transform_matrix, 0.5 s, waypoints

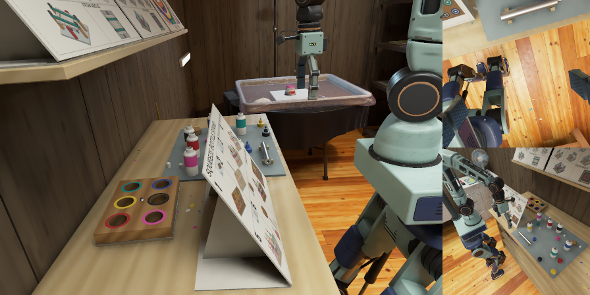R 196 -279 1104, 0 0 -100, 0 -100 0, 138. Base. Camera 430 647 1342, 5 -91 -40, -100 -2 -7
matrix: 1.000 0.000 -0.001 0.196 0.000 -1.000 0.001 -0.279 -0.001 -0.001 -1.000 1.104; gripper: 0.138
base: 0.000 0.000 0.000

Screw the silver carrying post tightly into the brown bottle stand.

matrix: 1.000 0.000 0.000 0.196 0.000 -1.000 0.000 -0.279 0.000 0.000 -1.000 1.104
base: 0.003 -0.007 0.008
